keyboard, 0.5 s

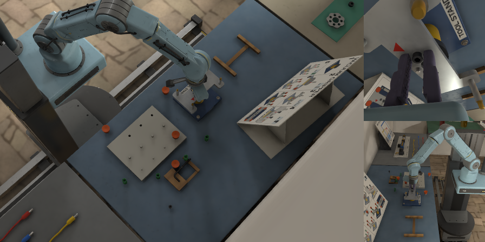R 70 1482 726, -1 100 1, -40 -1 91, 17. Base. Camera 2387, 2 93 37, 100 -2 0

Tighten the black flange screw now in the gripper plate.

> a5 s7 q62 l1
